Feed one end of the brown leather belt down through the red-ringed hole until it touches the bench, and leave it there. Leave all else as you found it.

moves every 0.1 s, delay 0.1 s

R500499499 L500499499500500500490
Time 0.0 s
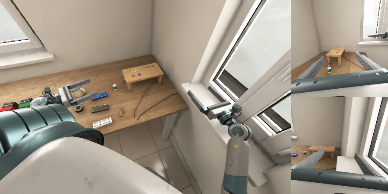C552 R575623357467507594594508532128e578654219 L422630372581507558558493419128e376626248

L505500495497499503500
L511501490492498507482
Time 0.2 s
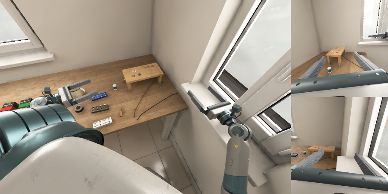C552 R575623357467507594594508532128e578654219 L422630372581507558558493419118e376626248

L524504487487496512500
L536508487482494516500
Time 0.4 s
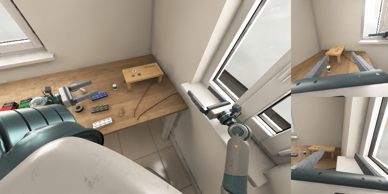C552 R575623357467507594594508532128e578653219 L423631371580511558559492420100e375623246

R501499498 L544511490481494517486
L545512495483494515500
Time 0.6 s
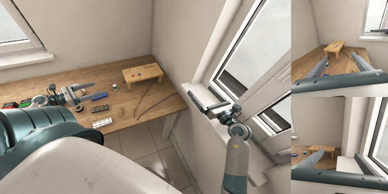C552 R575623357467507594594508532128e578654219 L428632369577523559562490422100e369616245

L542512499486495512500e461440546
L540511502488496510500e480470545
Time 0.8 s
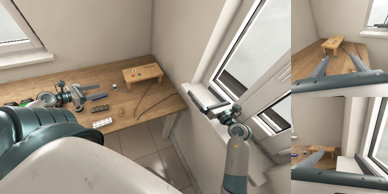C552 R575623358467507594594508532128e578654219 L437635369571539558567488427086e359603249

L540512505489496509488e500505542
L544515510488495511500e512527549
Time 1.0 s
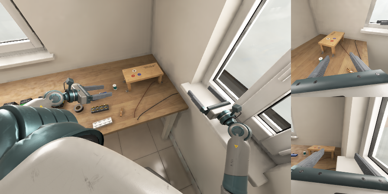C552 R575623357467507594594508532128e578653219 L442637369568545557568487428086e354595256

L547519514487494512489e519534562
L547520519487493513500e521528574
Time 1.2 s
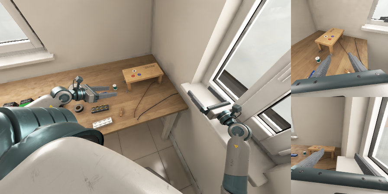C552 R575623357467507594594508532128e578653219 L451640370564554555571486431063e356599263

L545520520488493512500e524523577
L543520520489493512489e528517579
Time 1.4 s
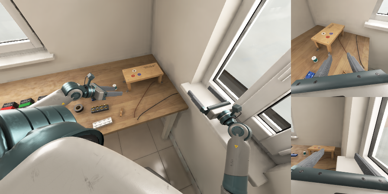C552 R575623357467507594594508532128e578654219 L459644373558562553574486435063e359604274

L540520519490494511500e530512576
L538520519490494511500e535513572
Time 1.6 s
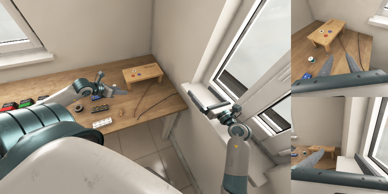C552 R575623357467507594594508532128e578653219 L466648376552569551578487438052e364608286

L537520519490495510490
L537522520490495510500e553529556
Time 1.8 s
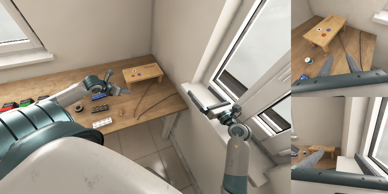C552 R575623357467507594594508532128e578654219 L472651379546575548580489442042e369610298

L538523521490495510500e562535549
L541526523490494511500
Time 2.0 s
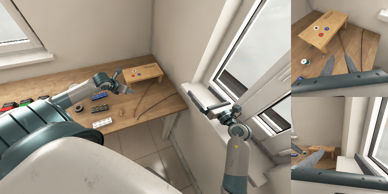C552 R575623357467507594594508532128e577653219 L477655383540580545583490445042e376614307

L544529527489494512500
L547534530488493514500
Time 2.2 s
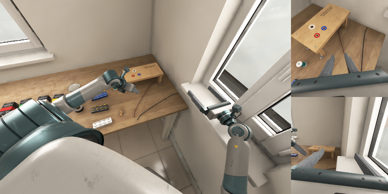C552 R575623357467507594594508532128e577654219 L483660387534584542585492448042e387620314

L548538533488493514500
L544537532489493513500
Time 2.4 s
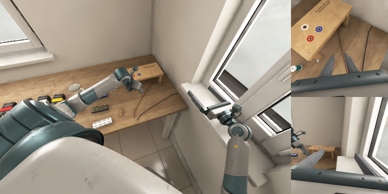C552 R575623357467507594594508532128e577654219 L491666392525589537587495452042e400625322

L536531527
L525522520
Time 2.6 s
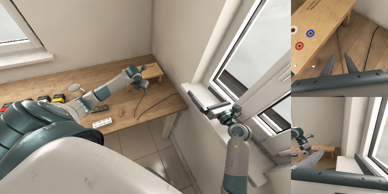C552 R575623357467507594594508532128e577654218 L498672397517593532590499455042e414628328

L514513511
hold
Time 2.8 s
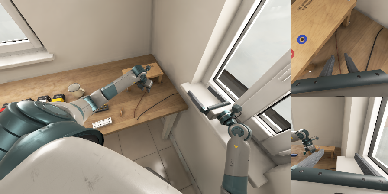C552 R575623357467507594594508532128e577654218 L501676400515594530590500456042e422628332

hold
hold
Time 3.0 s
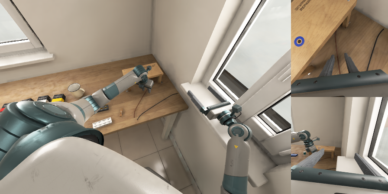C552 R575623357467507594594508532128e577654218 L502677401515594531590500457042e424629332

hold
hold
hold
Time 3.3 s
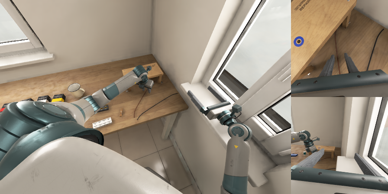C552 R575623357467507594594508532128e577654218 L503677401515594531590500457042e424629332

L500497498
hold
hold
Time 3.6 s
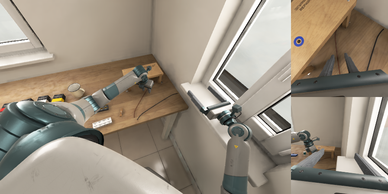C552 R575623357467507594594508532128e577654218 L503677401515594531590500457042e424629332

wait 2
L500501499
L500503499
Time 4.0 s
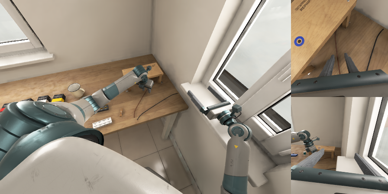C552 R575623357467507594594508532128e577654219 L503676401515594531590500457042e424629332

L500505500
L500506500
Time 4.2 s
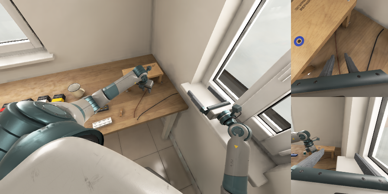C552 R575623357467507594594508532128e577654219 L503677401515594531590500457042e424629332

L500506500
L500506500
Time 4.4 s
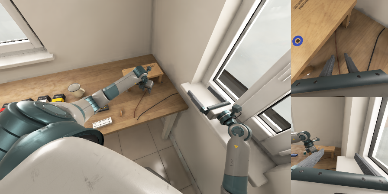C552 R575623357467507594594508532128e577654219 L503678401515594531590500457042e424629332

L500506499500501501500
L500506499
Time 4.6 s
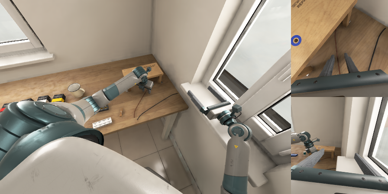C552 R575623357467507594594508532128e577654219 L503679402515594531590500457042e424629332

L500506499
L500506499500500500500
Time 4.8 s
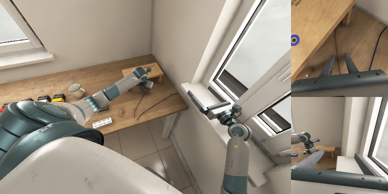C552 R575623357467507594594508532128e577654219 L502680402515594531590500456042e425630332

L500506499
L500506499
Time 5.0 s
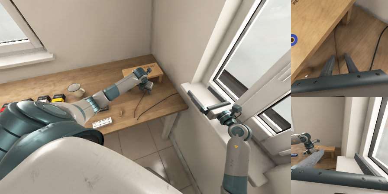C552 R575623357467507594594508532128e577654218 L502682402515594530590500456042e425630331

L500499499
hold
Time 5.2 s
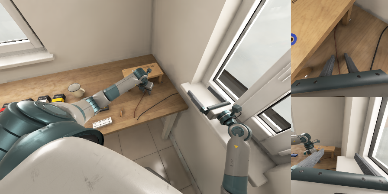C552 R575623357467507594594508532128e577654219 L503682402515594531590500456042e425630332

hold
hold
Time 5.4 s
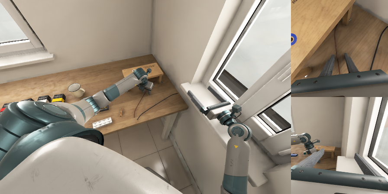C552 R575623357467507594594508532128e577654219 L503682402515594531590500456042e425630332

hold
hold
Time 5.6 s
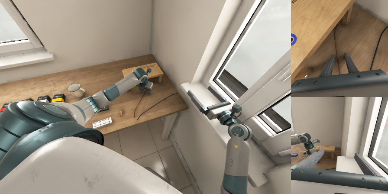C552 R575623357467507594594508532128e577654219 L502682402515594530590500456042e425630331

L500499499500500500460
hold
L500498499
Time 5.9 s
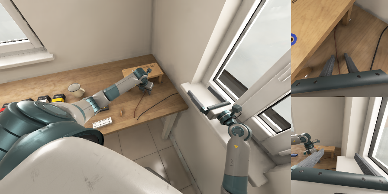C552 R575623357467507594594508532128e577654219 L502682402515594530590500456035e425630331

hold
hold
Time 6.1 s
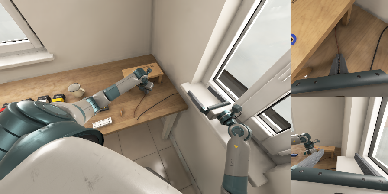C552 R575623357467507594594508532128e577654219 L503682402515594530590500456004e425630331

hold
hold
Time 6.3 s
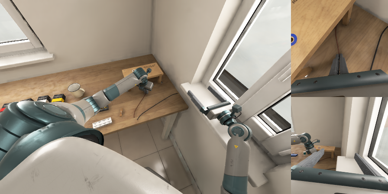C552 R575623357467507594594508532128e577654218 L502682402515594530590500456004e425630331

hold
L501498499
L501497499
L501493498
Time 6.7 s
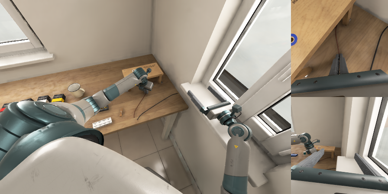C552 R575623357467507594594508532128e577654219 L502682402515594530590500456004e424630331

L500488497
L500479496
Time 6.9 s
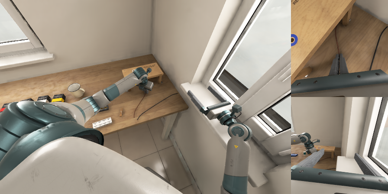C552 R575623357467507594594508532128e577654218 L503681402515594530590500456004e425630331

L499471494
L500460491500501501500
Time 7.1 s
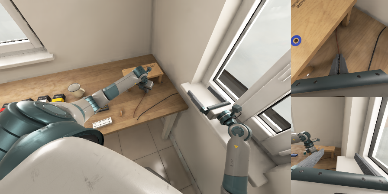C552 R575623357467507594594508532128e577654218 L502678401515594530590500456004e424629332

L500452488500502501500
L500443485499504502500e493475523
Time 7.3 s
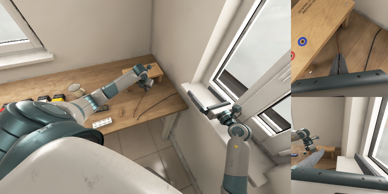C552 R575623357467507594594508532128e577654218 L502672400515594530590500456004e423628333

L499437482499505503500e489463531
L499432480498507504500e486449539
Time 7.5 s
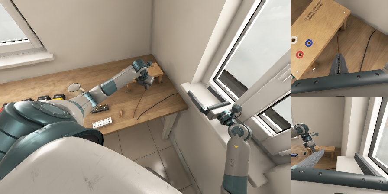C552 R575623357467507594594508532128e577654219 L502663398515594530589501454004e422625336

L499430479498509505500e486439542
L499429479497511506500e489431544
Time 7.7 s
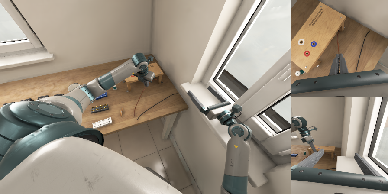C552 R575623357467507594594508532128e577654218 L502652395514595530587503450004e420618341

L499429480496513507500e493426542
L499430483496516508500e497424539
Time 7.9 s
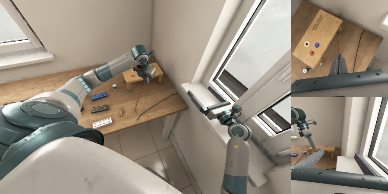C552 R575623357467507594594508532128e577654218 L502644392513595529584505447004e418608348

L498432486495518509500e501424534
L495437491495520510500e503428528
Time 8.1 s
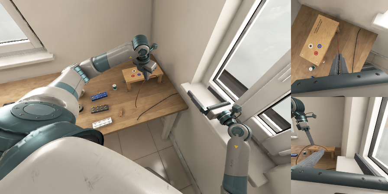C552 R575623357467507594594508532128e577654218 L502630389510596525578508438004e417596355

L493444497495521511500e506432523
L489454503495522512500e503440517
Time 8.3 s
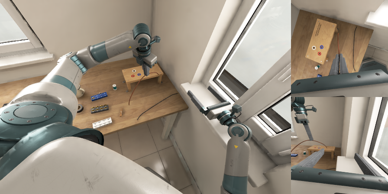C552 R575623357467507594594508532128e577654218 L502622388508597523572510432004e417584360

L486463509496522512500e501446512
L481474514496522512500e497453507
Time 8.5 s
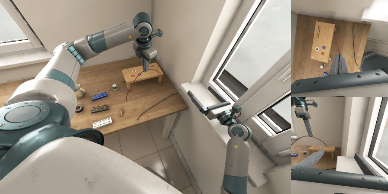C552 R575623357467507594594508532128e577653218 L500613389503598519560513421004e418574363

L478483519496522511500e496458504
L474491523496522511500
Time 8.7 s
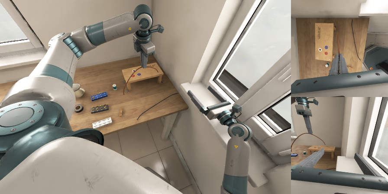C552 R575623357467507594594508532128e577654218 L498610390500599517552515416004e417566364

L472496525496522511500
L471500527496523512500e500484501
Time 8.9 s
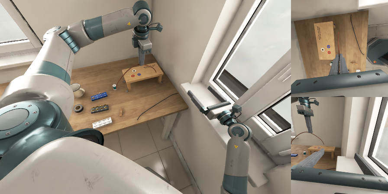C552 R575623357467507594594508532128e577654218 L493608395495599514537515408004e416560364

L471501527496523512500e500483501
L471502528497523512500
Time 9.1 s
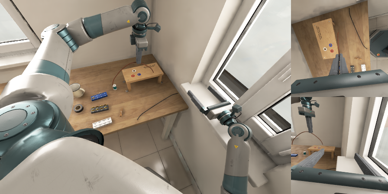C552 R575623357467507594594508532128e577654218 L488608400490599513524515404004e416558364

L470502528497522512500
L470502528497522512500
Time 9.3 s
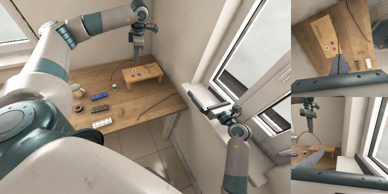C552 R575623357467507594594508532128e577653218 L484609404486598512511514402004e415555364

L470502529496522512500
L471501529496522512500
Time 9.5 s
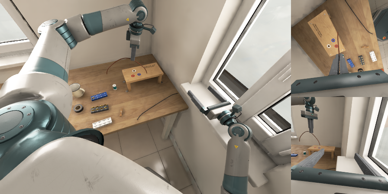C552 R575623357467507594594508532128e577654218 L479609409481597512498512401004e415554364

L472501527497522512500
L474501525497521511500
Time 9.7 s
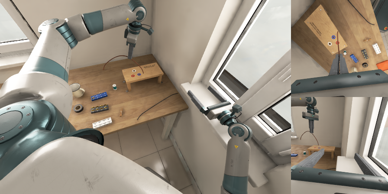C552 R575623357467507594594508532128e577654218 L474610414476596512485509401004e416553365

L476501523498519510500
L479500520498516508500
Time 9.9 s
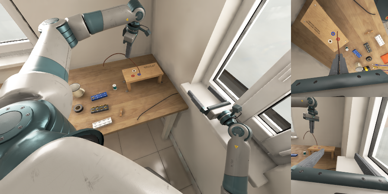C552 R575623357467507594594508532128e577654218 L471610417473595513476507403004e416553365

L483500517498513507500
L488500512499510505500
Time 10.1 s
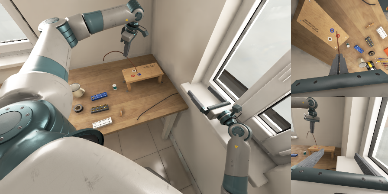C552 R575623357467507594594508532128e577654218 L466611422469594515465503407004e417553365

L492499508499507504500
L495499504
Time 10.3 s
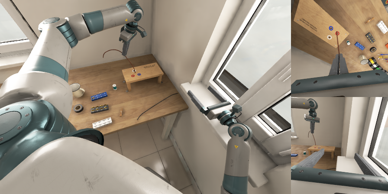C552 R575623357467507594594508532128e577654218 L464611424467593516460501409004e417552365

L497499501500502501500
L499499500
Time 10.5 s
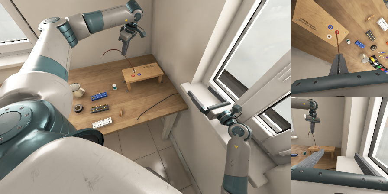C552 R575623357467507594594508532128e577654218 L464611425466593516458500409004e417552365

hold
hold
